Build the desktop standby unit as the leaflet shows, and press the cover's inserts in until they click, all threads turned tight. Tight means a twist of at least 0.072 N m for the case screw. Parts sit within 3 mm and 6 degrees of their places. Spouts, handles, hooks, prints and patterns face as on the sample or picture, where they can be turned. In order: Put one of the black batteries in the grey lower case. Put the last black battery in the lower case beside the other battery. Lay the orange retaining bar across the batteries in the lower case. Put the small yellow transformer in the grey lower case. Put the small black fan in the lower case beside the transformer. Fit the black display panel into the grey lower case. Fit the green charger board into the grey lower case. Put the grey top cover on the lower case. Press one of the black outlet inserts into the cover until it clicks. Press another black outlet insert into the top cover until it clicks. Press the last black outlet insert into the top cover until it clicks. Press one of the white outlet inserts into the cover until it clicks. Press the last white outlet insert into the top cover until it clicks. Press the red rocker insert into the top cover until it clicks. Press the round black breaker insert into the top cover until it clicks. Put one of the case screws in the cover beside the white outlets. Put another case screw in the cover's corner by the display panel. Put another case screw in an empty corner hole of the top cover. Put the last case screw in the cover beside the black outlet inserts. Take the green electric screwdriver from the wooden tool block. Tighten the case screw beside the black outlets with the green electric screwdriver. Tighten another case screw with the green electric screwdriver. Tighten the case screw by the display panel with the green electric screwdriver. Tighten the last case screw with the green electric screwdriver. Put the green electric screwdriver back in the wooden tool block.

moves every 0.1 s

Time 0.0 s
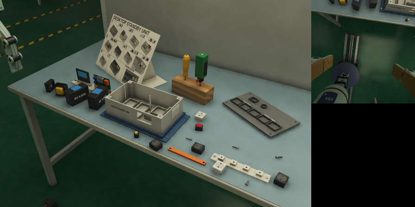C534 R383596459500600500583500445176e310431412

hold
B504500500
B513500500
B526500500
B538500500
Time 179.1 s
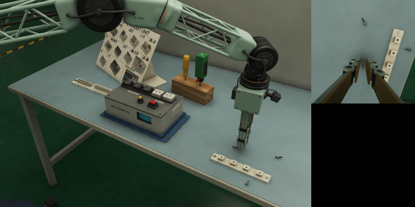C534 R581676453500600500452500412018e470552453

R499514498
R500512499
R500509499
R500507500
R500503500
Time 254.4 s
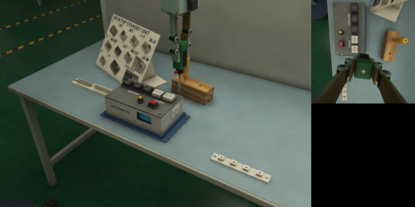C534 R527612505502600501566498575041e424470480

R500506499
R500508499
R500506499
R500504499
R500504500
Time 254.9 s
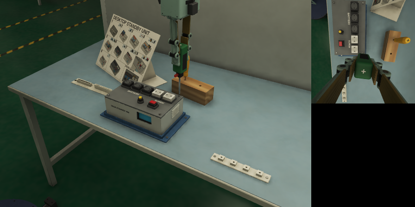C534 R527615504502600501566498575041e426471481

R500504500
R500506500
R500507500
R500509500
hold
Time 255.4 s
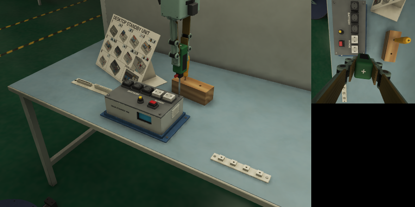C534 R527615504502600501566498575041e426472481

hold
hold
R500509500
hold
R500509500
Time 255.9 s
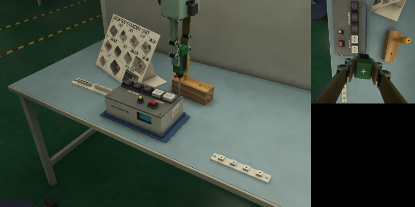C534 R527616504502600500566498575041e426472481

hold
R500510500
hold
hold
hold
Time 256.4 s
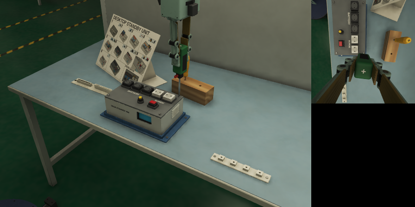C534 R527616504502600501566498575041e426472481

hold
hold
hold
R500510500
hold
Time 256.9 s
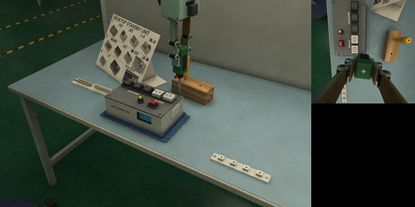C534 R527616504502600501566498575041e426472481

hold
hold
hold
hold
hold
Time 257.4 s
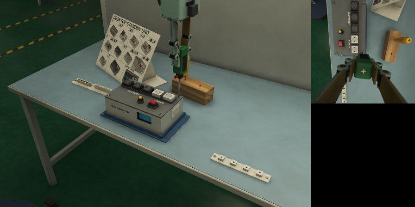C534 R527616504502600501566498575041e426472481

R500509501
hold
hold
R500508500
hold
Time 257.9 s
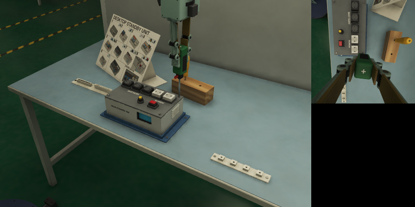C534 R527617504502600500565498576041e427472481

hold
hold
hold
hold
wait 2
R500506500500501500500
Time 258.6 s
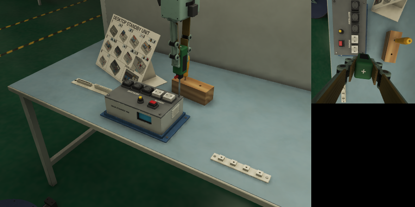C534 R527617504502600500565498576041e427472481

R500504500500500500500
R500503500500499500500
R500501500
R500501500500499500500
hold
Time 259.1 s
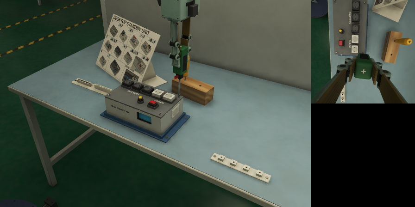C534 R527617504502600500564499577041e427472481

hold
R500500500
R500499500
R500497500
R500495500
R501490501
R503487504
R508490511500501500500
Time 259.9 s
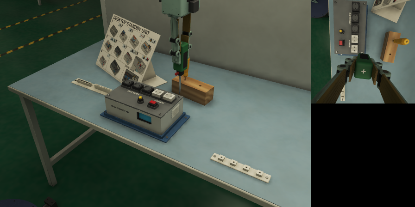C534 R528613505502600501564498577041e426471481

R515496520
R523499529
R528501536
R530503540500501499500
R531505540
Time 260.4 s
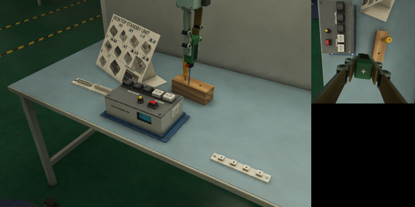C534 R541613522500600499565501576041e434484490

R531508540501501498500
R530511537
R525516532
R519518524
R511517514502501498500
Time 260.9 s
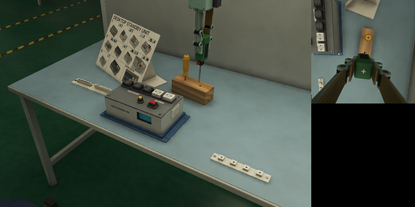C534 R553621539500600499565500576041e445505501

R505512506
R501506501
hold
hold
hold
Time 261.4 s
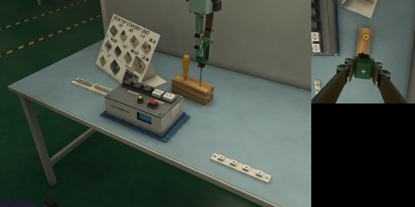C534 R554623540502600501566498575041e446506501

R500502500
R500506500
R500509500
R500510500
R500511500
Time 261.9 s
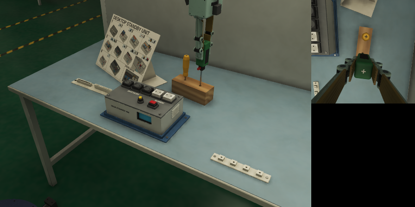C534 R554627540502600501566498575041e446508502

R499514500
R499519500
R500522500
R500521500
R500518500
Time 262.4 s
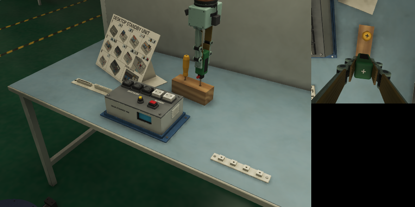C534 R554638540502600501566499575041e448512502

R500513500500500499500
R500509500
hold
hold
R500500500500500500517
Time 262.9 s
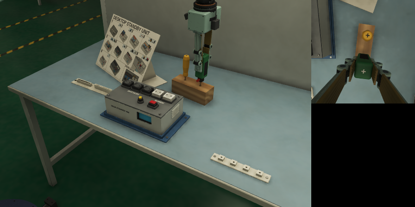C534 R554641540502600500566498575041e449513503

hold
hold
hold
hold
hold
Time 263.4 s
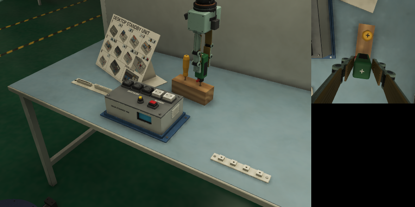C534 R554641540502600500566498575058e449513503

R500499500
R500493500
R500485500
R500471500
R500460500
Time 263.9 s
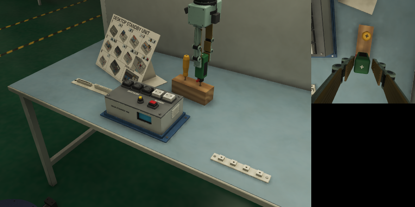C534 R554633540503600501566498575058e447510502

R498456499
R496461499
R488473496
R479482493
R477490492
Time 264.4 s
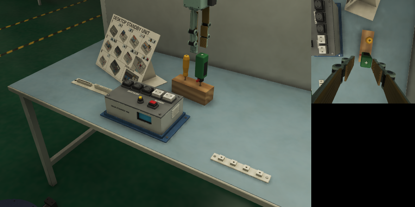C534 R548617538503600501566497575058e441497500

R483494494
R491498497
hold
hold
hold
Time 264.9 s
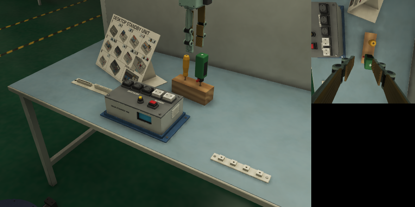C534 R545616536502600500566498575058e438492499

hold
hold
hold
hold
hold
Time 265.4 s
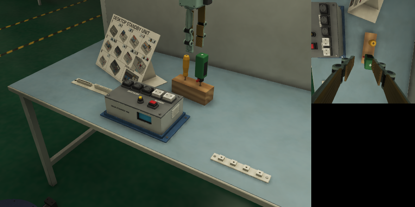C534 R545616536502600500566498575058e438492499

hold
hold
hold
hold
hold
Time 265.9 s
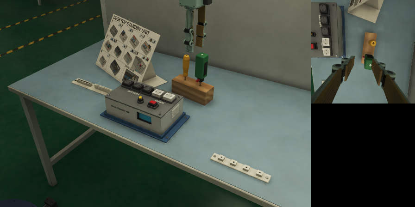C534 R545616536502600500566498575058e438492499

done
